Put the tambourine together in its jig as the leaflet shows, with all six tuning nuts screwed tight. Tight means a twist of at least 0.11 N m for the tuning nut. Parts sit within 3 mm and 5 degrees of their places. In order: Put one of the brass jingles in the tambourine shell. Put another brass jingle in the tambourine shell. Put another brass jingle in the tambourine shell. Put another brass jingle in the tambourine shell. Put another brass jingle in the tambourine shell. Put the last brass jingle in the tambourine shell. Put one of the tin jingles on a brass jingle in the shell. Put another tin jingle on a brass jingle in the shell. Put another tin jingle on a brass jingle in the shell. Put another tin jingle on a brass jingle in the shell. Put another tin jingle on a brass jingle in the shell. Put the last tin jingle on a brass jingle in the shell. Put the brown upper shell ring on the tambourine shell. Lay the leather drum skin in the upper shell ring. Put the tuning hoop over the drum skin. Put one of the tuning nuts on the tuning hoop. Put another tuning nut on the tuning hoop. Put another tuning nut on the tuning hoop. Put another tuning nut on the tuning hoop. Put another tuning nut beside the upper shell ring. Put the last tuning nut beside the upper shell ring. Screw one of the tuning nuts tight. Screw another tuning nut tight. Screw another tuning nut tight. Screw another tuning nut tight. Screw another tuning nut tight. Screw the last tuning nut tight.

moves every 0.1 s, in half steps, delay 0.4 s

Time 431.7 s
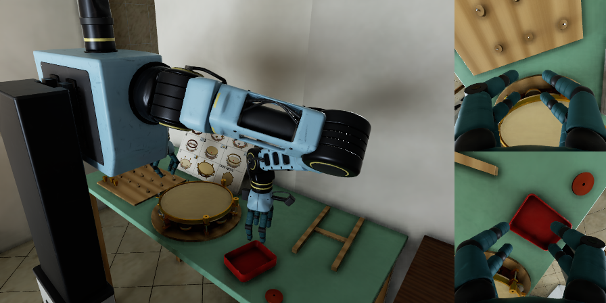C522 R523635429500600500467500406056t519464631i519536631m481535631r481464631e544545364 L434637527501600500586499551031t519524631i519476631m481477631r481523631e365555521

L352498526500502500500
L354502527
L356510526500502500500
L375530523
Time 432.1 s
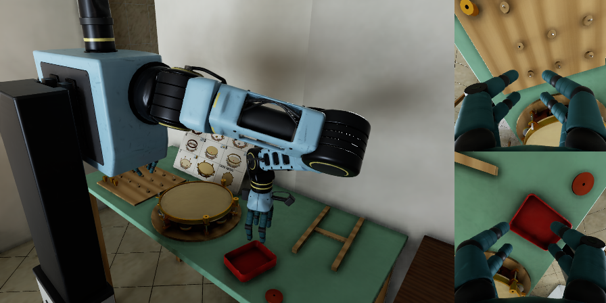C522 R523635429500600500467500406056t519464631i519536631m481535631r481464631e544545364 L411637532500600500587500550031t519524631i519476631m481477631r481523631e350543516

L410558516
L446570509501502502500
L477556503
hold
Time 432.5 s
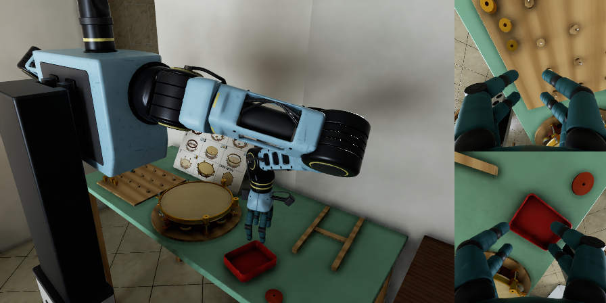C522 R523635429500600500467500406056t519464631i519536631m481535631r481464631e544545364 L389638536501600500587500549031t519524631i519476631m481477631r481523631e342530510

hold
L498502496
hold
hold
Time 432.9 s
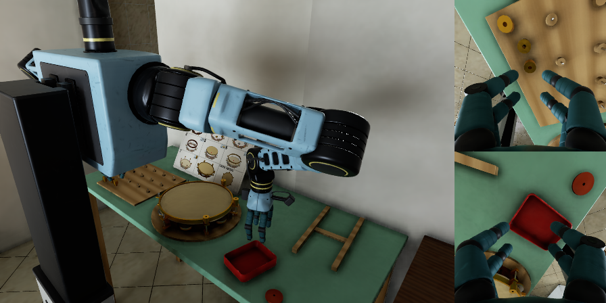C522 R523635429500600500467500406056t519464631i519536631m481535631r481464631e544545364 L380648538500600499588500548031t519524631i519476631m481477631r481523631e343532510

hold
hold
L501498497
hold
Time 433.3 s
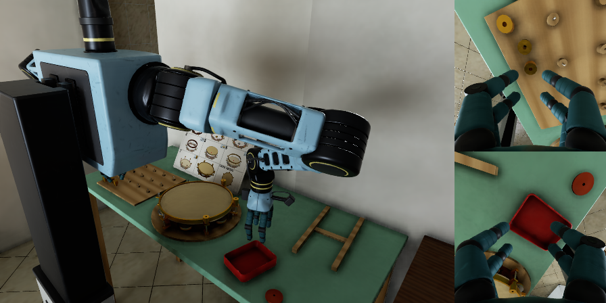C522 R523635429500600500467500406056t519464631i519536631m481535631r481464631e544545364 L380649538500600500588500548031t519524631i519476631m481477631r481523631e343532510

hold
L501498497
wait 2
L499512498
L499526498
L499538498
L499540498
L499530498
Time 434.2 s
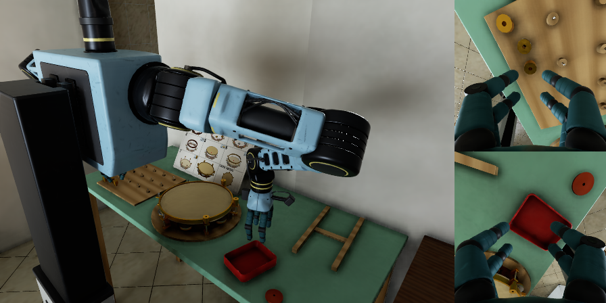C522 R523635429500600500467500406056t519464631i519536631m481535631r481464631e544545364 L380648538500600500588500548031t519524631i519476631m481477631r481523631e343532510

hold
hold
hold
hold
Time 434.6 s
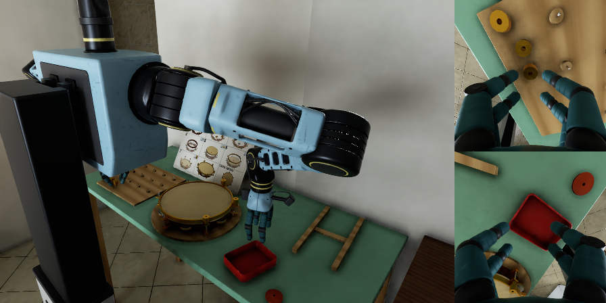C522 R523635429500600500467500406056t519464631i519536631m481535631r481464631e544545364 L380654538500600500588500548031t519524631i519476631m481477631r481523631e344536511

Lt500494500i500506500m500505500r500494500
Lt500498499i500504499m500503499r500497499
Lt500491497i500514496m500513496r500486496
Lt500495500i500505500m500504500r500495500
Lt500497501m500502501r500497501
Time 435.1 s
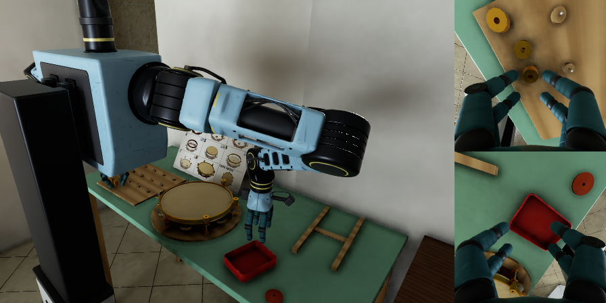C522 R523635429500600500467500406056t519464631i519536631m481535631r481464631e544545364 L380655538500600500588500548031t519524631i519476631m481477631r481523631e345538512

Lt500504501i500496501m500500502r500499502
Lm500502501
Lt500496499i500506498m500504499r500495498
Lt500486496i500519493m500516493r500484493
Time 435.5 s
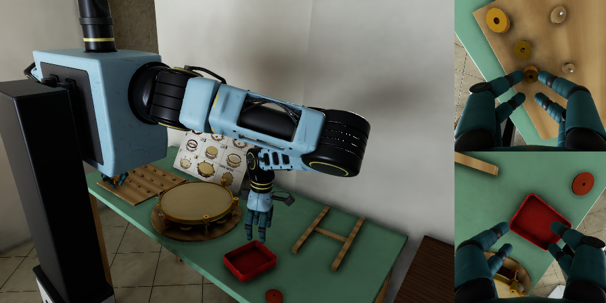C522 R523635429500600500467500406056t519464631i519536631m481535631r481464631e544545364 L380655538500600500588500548017t519517630i519484630m481485629r481514629e345538512

Lt500497500i500503500m500501500r500499500
L499494498t500499500i500503499m500502500r500498500
L499474498t500491497i500515494m500509496r500491496
L501448497t500483492i500526486m500522488r500478487
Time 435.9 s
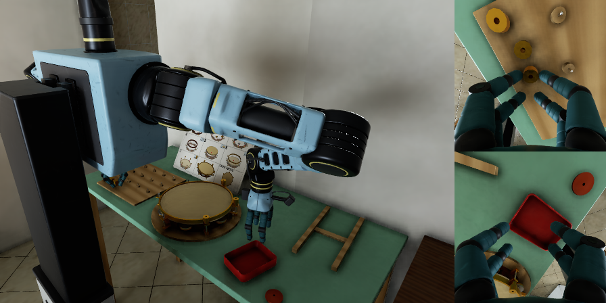C522 R523635429500600500467500406056t519464631i519536631m481535631r481464631e544545364 L380655538500600500588500548018t519518630i519483630m481486630r481513630e345538512

L504412496t500482491i500528485m500523486r500477486
L514388488t500482492i500527486m500521488r500479488
L543398465500502500500m500520489r500480489
L576424442
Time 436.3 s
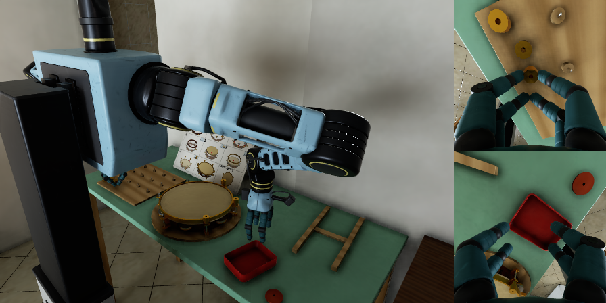C522 R523635429500600500467500406056t519464631i519536631m481535631r481464631e544545364 L380654538500600500588500548014t519516630i519485630m481493628r481506628e345537512

L603456424500504500500
L618478414t500484494i500526487m500519489r500481489
L622490409497504499500i500525487r500482489
L623496406499504498500t500485494i500525488m500518490
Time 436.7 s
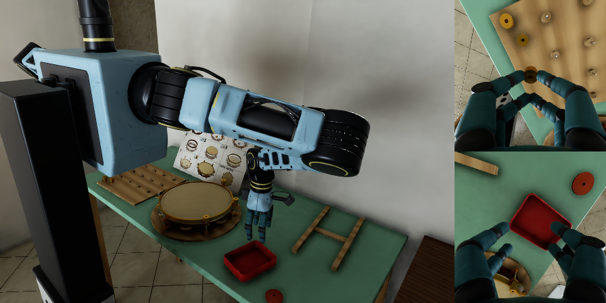C522 R523635429500600500467500406056t519464631i519536631m481535631r481464631e544545364 L384639535500600501588500548013t519515630i519486630m481494628r481505628e341527508

L621496403499504498500i500524488m500517490r500483490
L616496397t500486494i500523489m500516491r500484491e556590535
L611496392500504500500
L604496387i500522490m500515492r500485492
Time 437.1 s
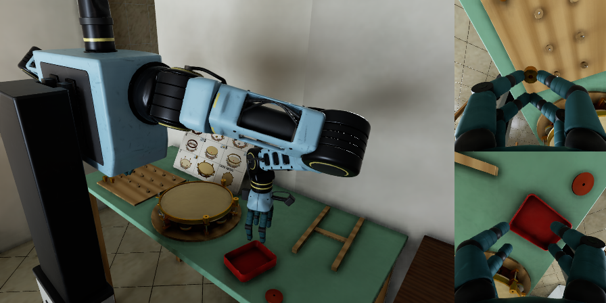C522 R523635429500600500467500406056t519464631i519536631m481535631r481464631e544545364 L401635523500600500589500546013t519515630i519486630m481494628r481505628e343530510

L596498380500504500500t500487495
L590498372499504498500
L581496367499504498500
L576496363499504498500i500521490r500486492
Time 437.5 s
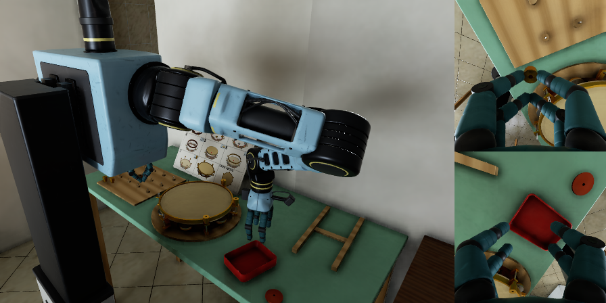C522 R523635429500600500467500406056t519464631i519536631m481535631r481464631e544545364 L419635507500600500590500545013t519515630i519486630m481494628r481505628e350544515

L572496363499504498500m500514492
L570496364
L567496370500504500500
L559498381
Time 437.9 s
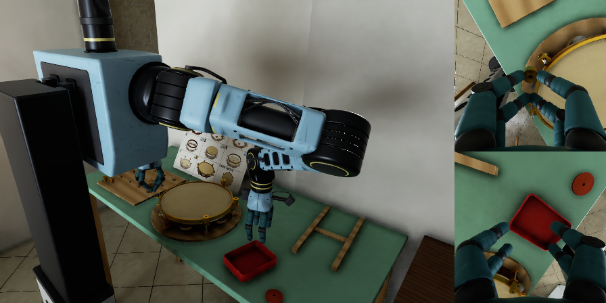C522 R523635429500600500467500406056t519464631i519536631m481535631r481464631e544545364 L433635488500600500590500543013t519515630i519485630m481494628r481505628e363560518

L542498414
hold
hold
L499498494499500498500
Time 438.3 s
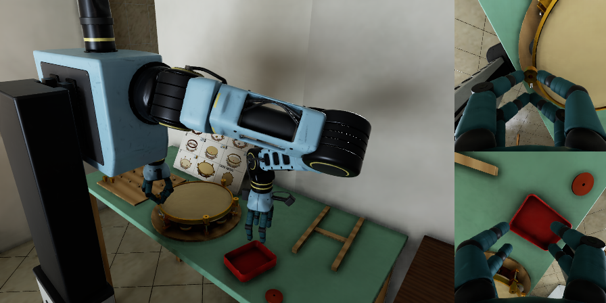C522 R523635428500600500467500406056t519464631i519536631m481535631r481464631e544545364 L445635466500600500591500541013t519515630i519485630m481494628r481505628e384579512

hold
hold
hold
hold
